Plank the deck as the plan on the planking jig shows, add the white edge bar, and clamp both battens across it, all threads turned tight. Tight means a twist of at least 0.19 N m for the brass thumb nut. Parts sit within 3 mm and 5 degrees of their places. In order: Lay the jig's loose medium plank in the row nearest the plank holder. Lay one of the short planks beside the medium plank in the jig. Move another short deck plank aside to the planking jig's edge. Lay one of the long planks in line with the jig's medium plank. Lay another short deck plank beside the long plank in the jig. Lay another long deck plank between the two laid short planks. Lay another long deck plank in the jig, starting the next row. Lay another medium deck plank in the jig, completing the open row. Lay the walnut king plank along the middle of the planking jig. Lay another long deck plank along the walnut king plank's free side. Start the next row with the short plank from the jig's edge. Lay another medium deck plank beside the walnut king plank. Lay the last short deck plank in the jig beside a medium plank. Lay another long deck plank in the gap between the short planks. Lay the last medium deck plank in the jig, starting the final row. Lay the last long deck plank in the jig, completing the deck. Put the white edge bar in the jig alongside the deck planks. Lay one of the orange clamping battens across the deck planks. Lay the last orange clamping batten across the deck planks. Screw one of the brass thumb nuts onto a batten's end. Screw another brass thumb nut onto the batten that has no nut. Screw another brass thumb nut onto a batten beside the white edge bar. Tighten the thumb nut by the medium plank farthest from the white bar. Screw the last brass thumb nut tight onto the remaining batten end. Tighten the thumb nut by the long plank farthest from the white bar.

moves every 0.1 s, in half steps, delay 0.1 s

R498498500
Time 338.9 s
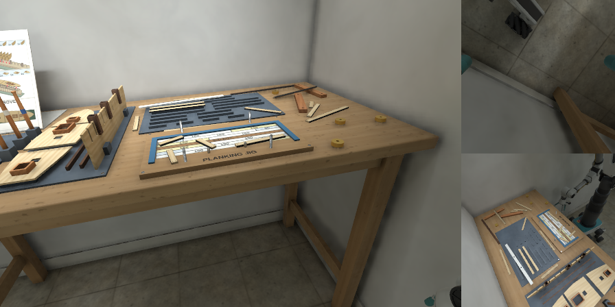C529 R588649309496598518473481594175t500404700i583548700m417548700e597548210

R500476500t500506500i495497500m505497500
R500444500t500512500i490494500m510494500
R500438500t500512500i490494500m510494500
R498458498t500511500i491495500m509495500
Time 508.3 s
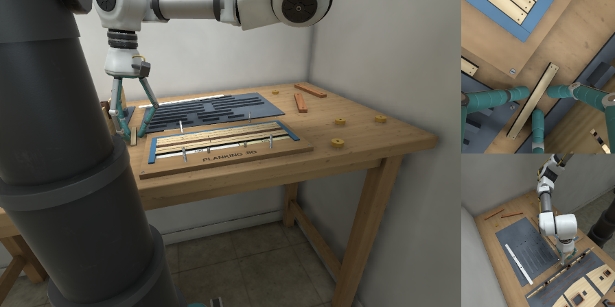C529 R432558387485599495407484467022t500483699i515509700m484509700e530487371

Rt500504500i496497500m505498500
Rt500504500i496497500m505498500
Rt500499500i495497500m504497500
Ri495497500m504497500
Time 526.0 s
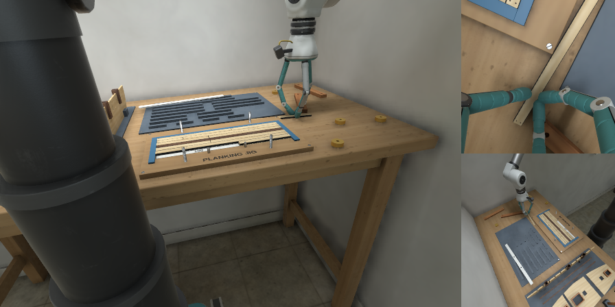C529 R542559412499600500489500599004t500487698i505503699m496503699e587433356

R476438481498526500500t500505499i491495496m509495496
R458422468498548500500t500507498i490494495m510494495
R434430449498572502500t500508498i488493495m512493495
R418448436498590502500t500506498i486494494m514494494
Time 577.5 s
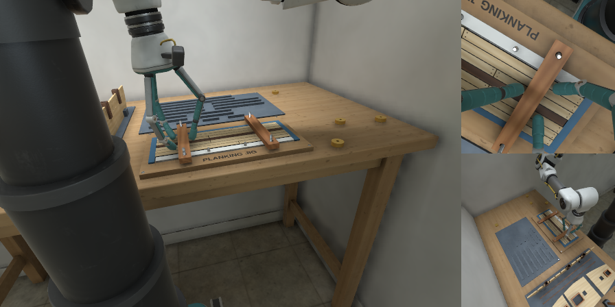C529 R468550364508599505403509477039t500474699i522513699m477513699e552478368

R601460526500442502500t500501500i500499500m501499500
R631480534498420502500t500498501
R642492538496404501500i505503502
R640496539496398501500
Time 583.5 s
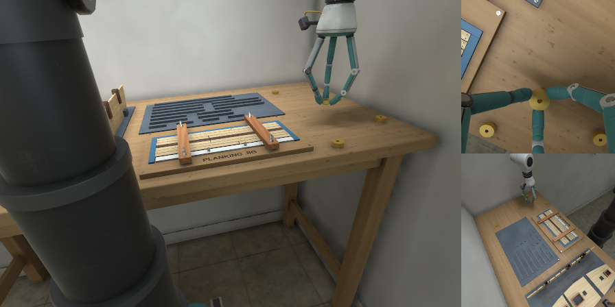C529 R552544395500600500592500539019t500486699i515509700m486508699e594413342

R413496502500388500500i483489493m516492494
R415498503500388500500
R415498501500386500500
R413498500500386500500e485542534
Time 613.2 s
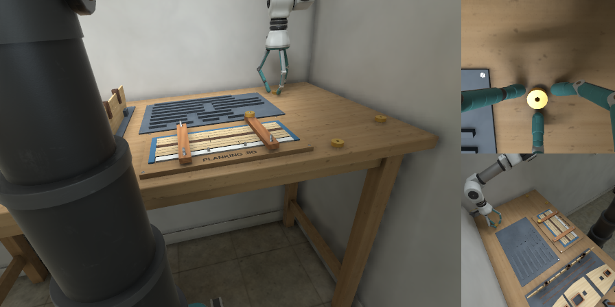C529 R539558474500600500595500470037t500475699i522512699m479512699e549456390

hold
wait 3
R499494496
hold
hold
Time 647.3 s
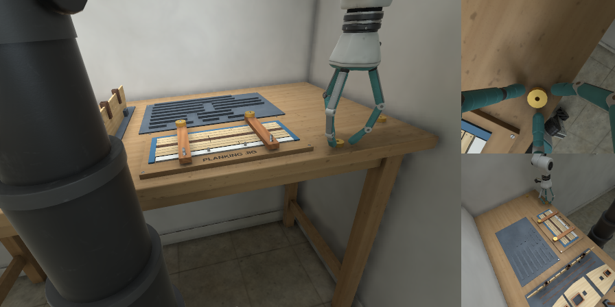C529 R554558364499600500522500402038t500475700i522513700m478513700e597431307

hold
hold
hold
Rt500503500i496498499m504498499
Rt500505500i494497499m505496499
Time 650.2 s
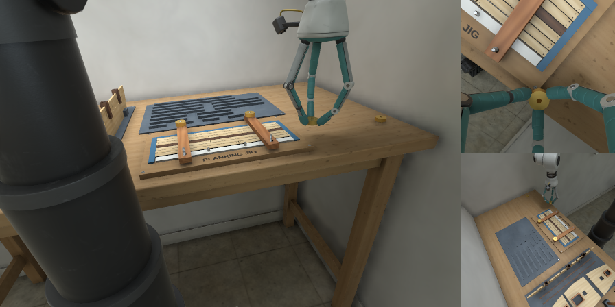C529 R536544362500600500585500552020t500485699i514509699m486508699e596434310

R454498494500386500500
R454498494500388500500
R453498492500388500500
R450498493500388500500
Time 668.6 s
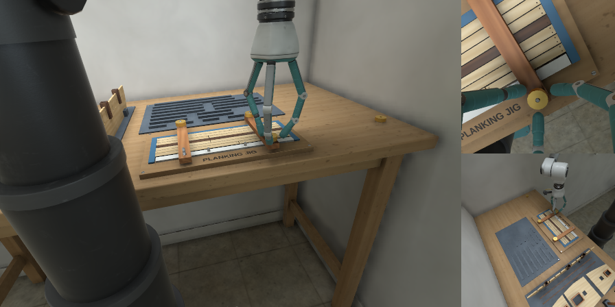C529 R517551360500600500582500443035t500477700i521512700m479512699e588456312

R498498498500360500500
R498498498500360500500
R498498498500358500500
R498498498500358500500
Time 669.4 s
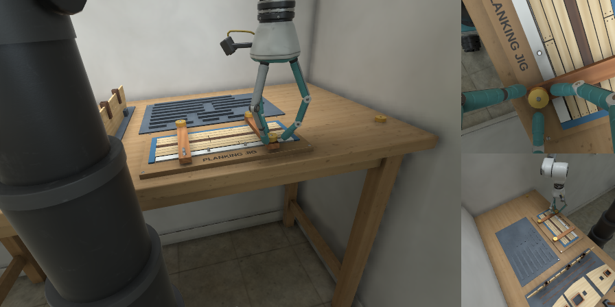C529 R517551360500600500545500590035t500477700i521512700m479512699e590450319

R498498498498358500500
R498498498500360500500
R498498498500386500500
R498496498500430500500
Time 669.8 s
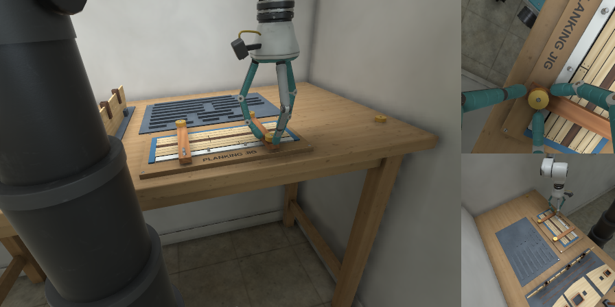C529 R517551360500600500462500593035t500477700i521512700m479512699e591448321

hold
hold
hold
hold
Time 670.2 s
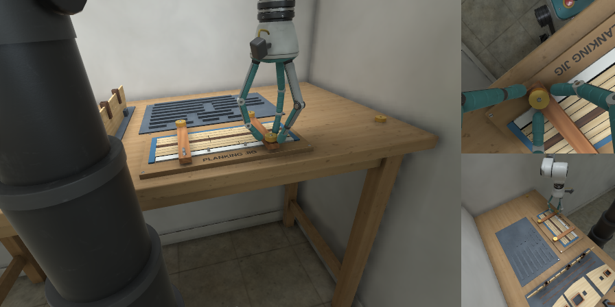C529 R517551360500600500444500583035t500477700i521512700m479512699e591448321

hold
Rt500503500i497498500m502499500
Rt500505500i495497500m504497500
Rt500505500i495497500
Rt500505500i495497500m504497500
Rt500505500i495497500m504498500
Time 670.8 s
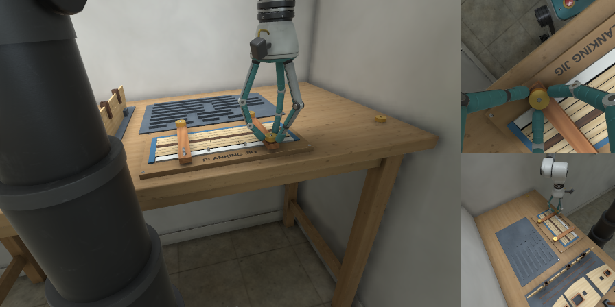C529 R517551360500600500444500583025t500482699i516509700m483509699e591448321

Rt500505500i499500499m504498500
Rt500502499i497498498m502499499
Rt500506497i490494496m508496497
Rt500509496i486492495m511493495
Rt500509497m511494496
R496498499500508500500
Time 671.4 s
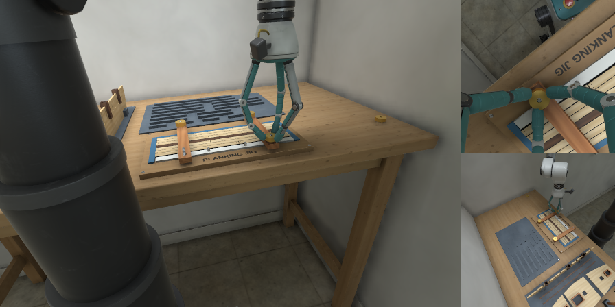C529 R517551360500600500444500583020t500485699i515509699m486508699e591448321

R496498499500548500500
R496498499500592500500
R496498499500624500500
R496498499500636498500
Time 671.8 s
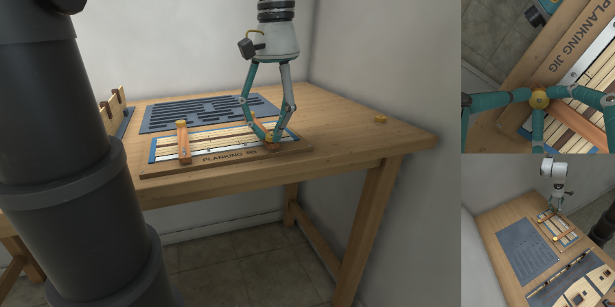C529 R517551360500600499485501599020t500485699i515508699m486508699e590449320

R498498500500638498500
R498498500502640498500t500510497i486492495m512494496
R498498500502640500500t500511497i484492495m513493496
R498498500502640500500t500510497i485493495m511494496
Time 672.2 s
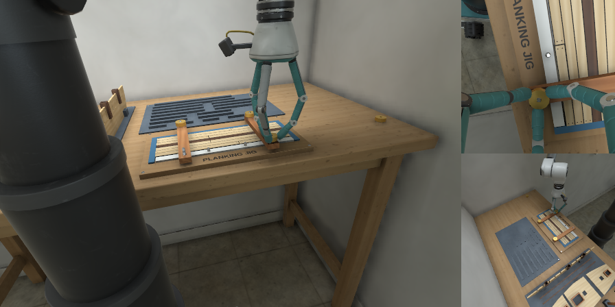C529 R517551360500600500564500577020t500485699i515508699m486508699e590451318

R498498500500640500500t500511497i484492495m513493496
R498498500500640500500t500510497i486493495m512495496e498512473
R500498500500640500500i487493496m511495496
R500498498500640498500
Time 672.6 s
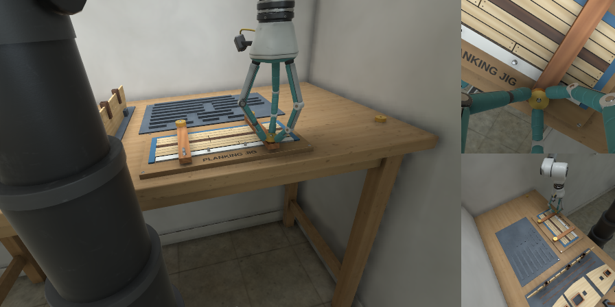C529 R517551360499600500600501502020t500484699i515508699m486508699e589454314

R500498498500640498500t500509497i488494496m510495496
R500498498500640498500t500510497i486493495m512495496
R500498498500640500500t500512496i484492494m514494495
R500498498500638500500t500513496i483491494m515493495
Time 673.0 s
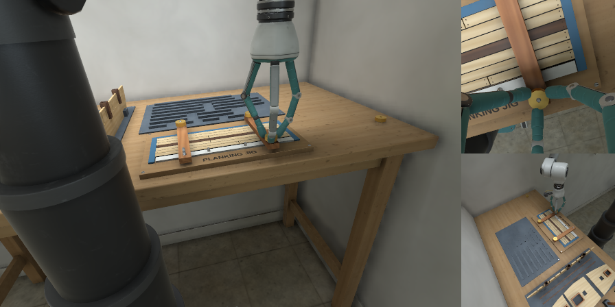C529 R517551360499600500568500426020t500484699i515508699m486507699e587458310

R500498498500638500500m515493494
R499498496500640498500
R499498496500640498500
R499498496500640500500
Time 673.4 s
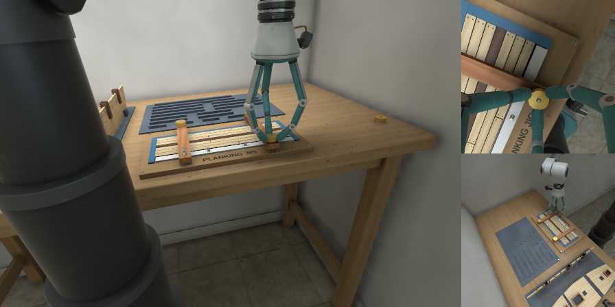C529 R517551360500600500490500401019t500485699i514508700m486507699e585462305

R499498496500640500500e476534454
R499498496500640500500
R497496495498640500500
R497496495498640500500
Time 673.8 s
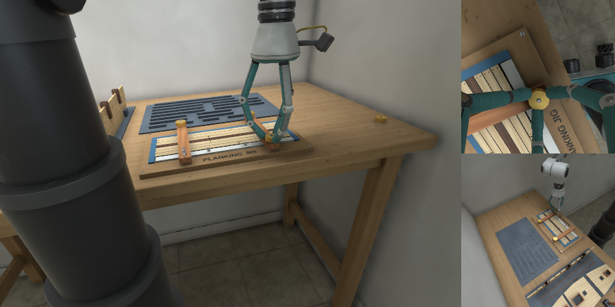C529 R517551360500600500418500442019t500485699i514508700m485507699e580470297

R496496497500640500500
R496496497500638498500
R496496497500638498500
R496498497500632500500t500511496i485491494m514493495
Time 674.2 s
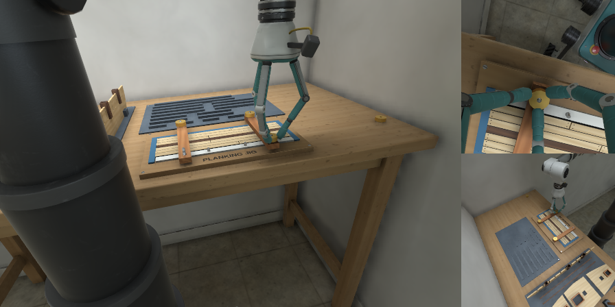C529 R517551360500600500403500523019t500485699i515508700m486508699e569480288

R496498497500592500500t500512496i483490493m515492494
R496496497500548500500i483491493
R496496497
hold
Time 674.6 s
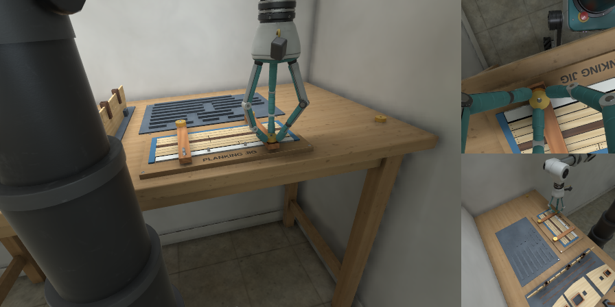C529 R517551360500600500420500560019t500485699i515508700m486508699e562486283

hold
Rt500509497i487493495m511493496
Rt500503499i496498499m504498499
Rt500499500i501500500m499500500
Rt500499500i501501500m499501500
Rt500498500i502501500m499501500
R496498499t500498500i502501500m499501500
Rt500495500i505503500m496502500
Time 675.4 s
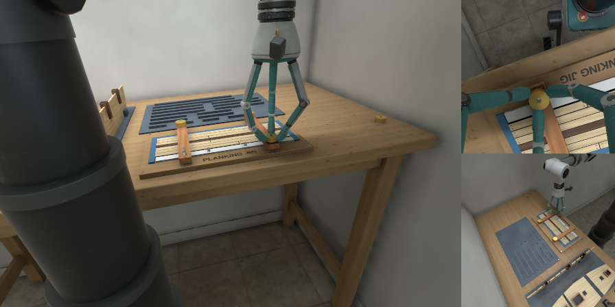C529 R517551360500600500420500560025t500482699i517509700m484510700e562486283

Rt500495500i503502500m496502500
hold
hold
hold
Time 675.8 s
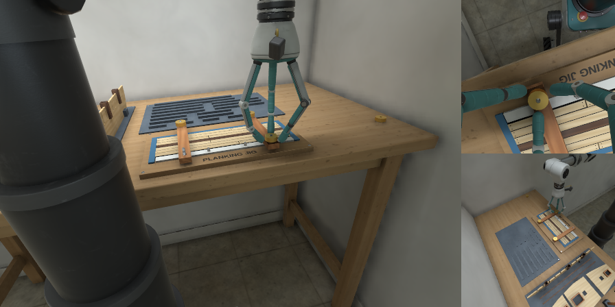C529 R517551360500600500420500560034t500477699i521511700m480512700e562486283

Ri500501500
R498498500500492498500
R498498500500454498500t500499501
R498498500500410500500
R498498500500378500500
R498500498500368500500
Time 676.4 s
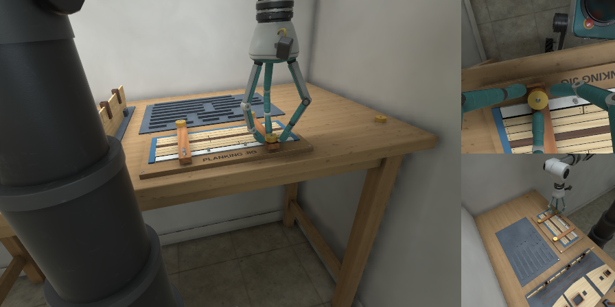C529 R517551360500600500405500530035t500476700i521512700m479512700e570480288

R498500498500364500500
R498500498500364502500
R498498500500364502500
R498498500500364500500
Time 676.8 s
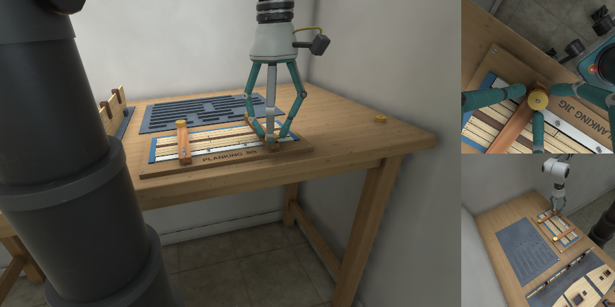C529 R517551360500600500413500450035t500476700i521512700m479512700e580469298

R498498498500364500500
R498500498500372500500
R498498498500410500500
R498498498500454500500
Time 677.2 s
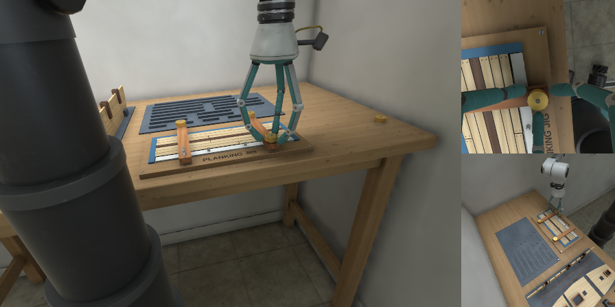C529 R517551360500600500475500403035t500476700i521512700m479512700e585463304

hold
hold
hold
Rt500504500i497498500m503498500
Rt500506500i495497500m504497500
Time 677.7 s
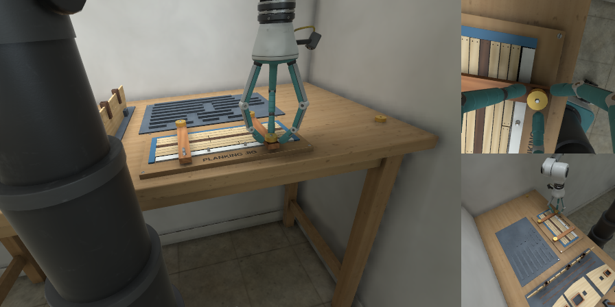C529 R517551360500600500487500401035t500476700i521512700m480512700e585462305

Rt500507500i495497500m504497500
Rt500506500i495497500m505497500
Rt500502499i495497499m505498500
Rt500503499i498499499m501500500
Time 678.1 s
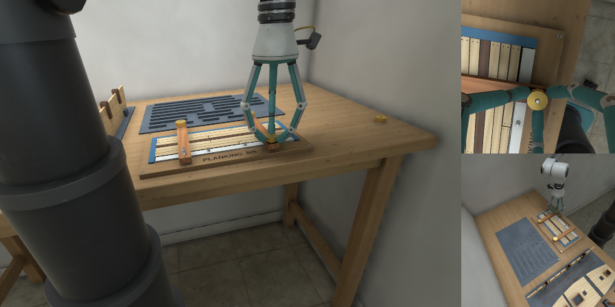C529 R517551360500600500487500401022t500483700i515509700m485509700e585462305

Rt500509497i491495497m508495497
Rt500515495i484491493m515491493
R496498497500504500500t500519493i479488491m521488491
R496498497500526500500t500518494
R496498497500552500500t500517494
R496496497500570500500i479490492m519487492
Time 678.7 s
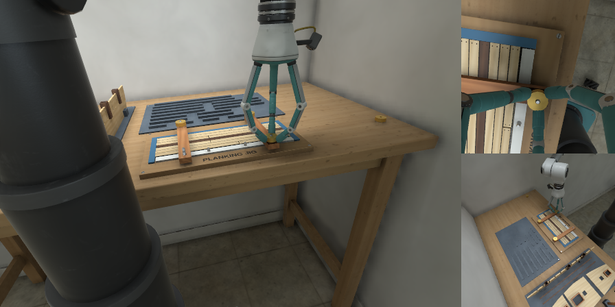C529 R517551360500600500478500402019t500485699i514506699m486509699e585463304

R496496497500578500500i479492492m518486492
R494496497500578500500e484522470
R493498495500578500500
R491496495500578500500i477493492m517484492
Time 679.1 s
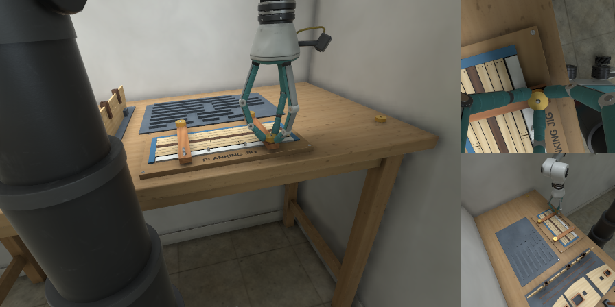C529 R517551360500600500437500422019t500485699i515506699m487510699e581468299

R488496496500578500500
R486496498500580500500
R486496498500580500500
R490498501500580500500i479492492m513486493
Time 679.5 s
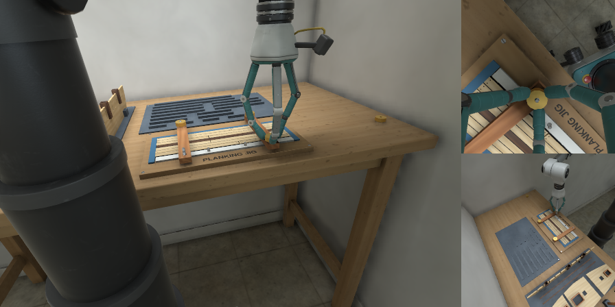C529 R516551360500600500408500460018t500482699i513508699m488508699e576474295

R490496501500578500500
R492496501500578500500
R494496501500578500500i480492492m511485494
R494496503500580500500
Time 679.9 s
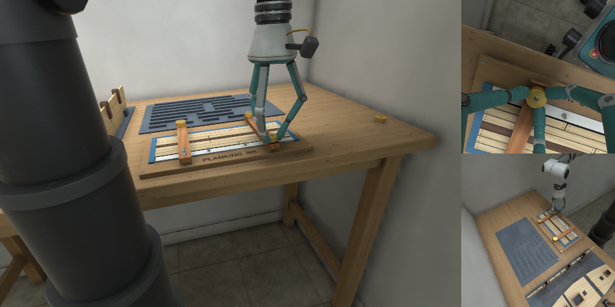C529 R516551360500600500400500507018t500482700i513507699m490508698e570480290

R494496503500576500500m509484494
R494496501500552500500
R494496501502528500500m507482494
hold
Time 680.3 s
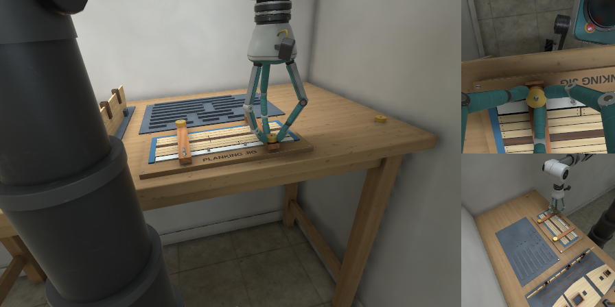C529 R516551361500600500411501545019t500481700i514506699m490508698e564485286

hold
Rm506481494
R494496499t500516496i484496495m505486496
R499496496t500505499i494499499m502495499
R503496492t500499500i500501500m500501500
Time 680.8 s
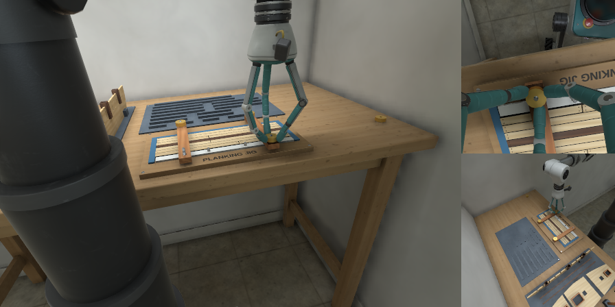C529 R516551361500600500412500547019t500480700i515505699m490508698e564485285

R503498492i501501500m499500500
R503498494500500500500t500498499i502501499m499499499
Rt500497500i502501500m499498499
Rt500494500i506504500m494500499
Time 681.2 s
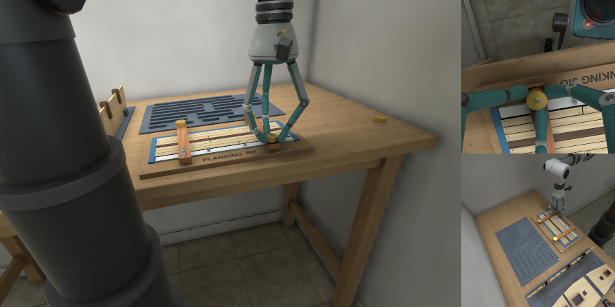C529 R517551360500600500412500547025t500479700i516506699m487513699e564484284

Rt500497500i505505500m491500500
Rm491500500
Ri501502500m496500501
hold
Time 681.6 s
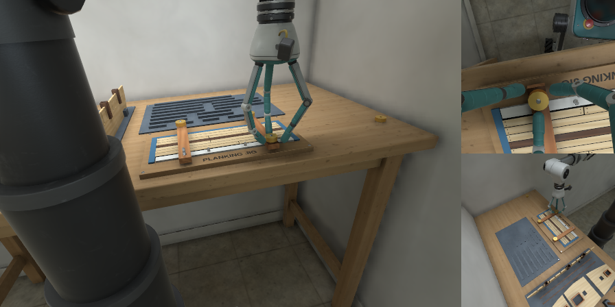C529 R517551360500600500412500547037t500475700i521511699m478512699e564484284

hold
R495480503500496500500i500501500m501500500
R494466513500490500500
R488466541500460500500
R483478566500428500500
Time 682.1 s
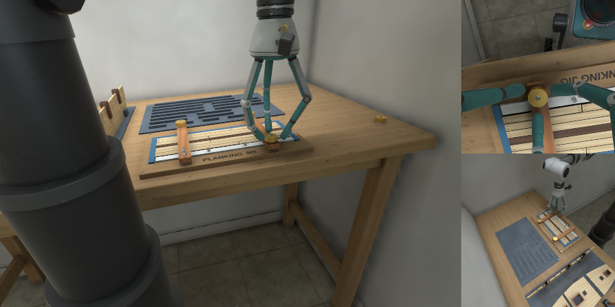C529 R517548361500600500410500543037t500475700i521512699m478512700e566484288

R481490580500404500500
R483496580500394500500
R484498573500390500500
R483498568500390500500
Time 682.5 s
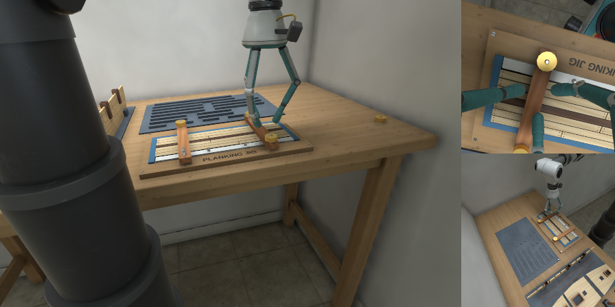C529 R514546375500600500401500487037t500475700i521512699m478512700e569482308

R483498568500390500500
R482498570500390500500
R482500574500390500500
R480504574500398500500
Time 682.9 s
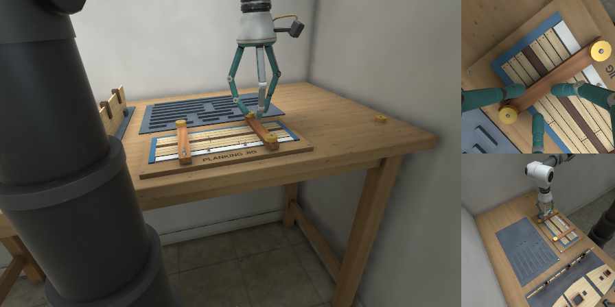C529 R511547387500600500430500428037t500475700i521512699m478512700e570479324

R484518556502422500500
R489530533502452500500
R494526511502476500500
hold
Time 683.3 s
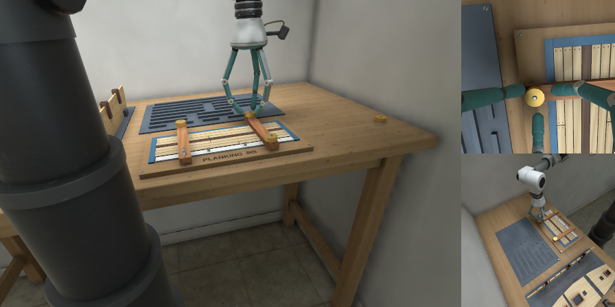C529 R509550397500600500468500405037t500475700i521512699m478512700e568479331

hold
hold
hold
hold
hold
